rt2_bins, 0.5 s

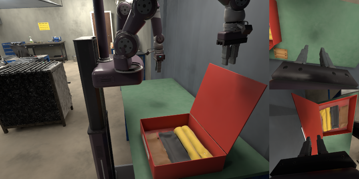R 478 -282 468, 8 1 -100, -100 -1 -8, 22. L 303 205 308, -1 1 -100, 0 100 1, 40. Base. Camera 18 -867 631, 9 91 -40, 99 -12 -4

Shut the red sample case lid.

0 150 135 124 128 127 128 195 128 128 128 128 128 128 145 128 128 128
